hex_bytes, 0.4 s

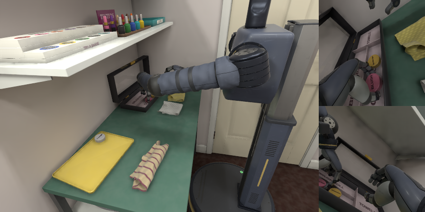R 37 425 1142, -72 65 26, -61 -76 22, 28, tips 15 25 124, 21 68 125, 4 68 125, -12 68 122, -27 71 109. L -104 540 1041, 0 100 0, 4 0 -100, 46, tips 15 -15 124, 24 -75 126, 6 -76 125, -10 -43 55, -22 -42 51. Base. Camera 1021, -3 50 87, 100 6 0

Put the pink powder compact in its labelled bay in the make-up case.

800800800800800800B5F8008008008008008008008008008008008008008008008017FF8118008008006F27F98EB81680776E80C80176C814800800800800800800800800800
